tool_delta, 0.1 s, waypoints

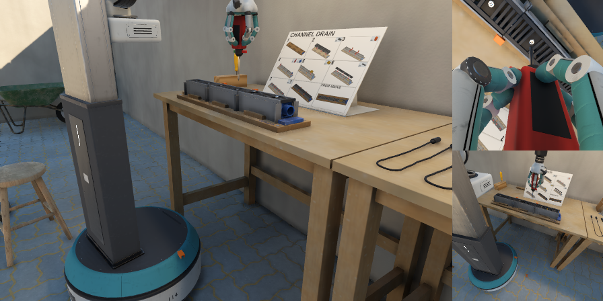R 53 -6 1123, -1 100 7, -40 -7 92, 40, tips 0 -22 145, 26 -9 145, 22 25 147, -14 25 146, -15 -13 143. Base. Camera 1100, 0 34 94, 100 1 0

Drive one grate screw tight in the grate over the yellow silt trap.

R497479474500500522485t501511494i471514481m476468476r524482483l504514496 B501500500
